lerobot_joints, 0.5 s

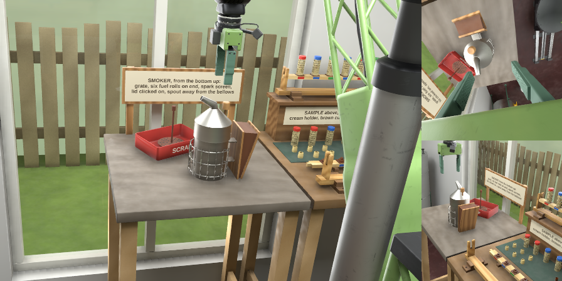R joints -8 24 95 0 61 -82, 800 103 328, 1 0 -100, -100 0 -1, 79. Torso joints 575. Base. Camera -446 497 681, 88 -27 -39, -25 -96 9
{"j1.pos": -7.9, "j2.pos": 23.7, "j3.pos": 94.9, "j4.pos": 0.1, "j5.pos": 61.1, "j6.pos": -82.1, "grip.pos": 76, "t1.pos": 574.7, "forward.pos": 0.0, "left.pos": 0.0, "turn_left.pos": 0.0}

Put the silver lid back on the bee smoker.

{"j1.pos": -7.9, "j2.pos": 22.4, "j3.pos": 96.2, "j4.pos": 0.6, "j5.pos": 61.3, "j6.pos": -82.4, "grip.pos": 100, "t1.pos": 574.7, "forward.pos": -0.1, "left.pos": 0.0, "turn_left.pos": 0.0}
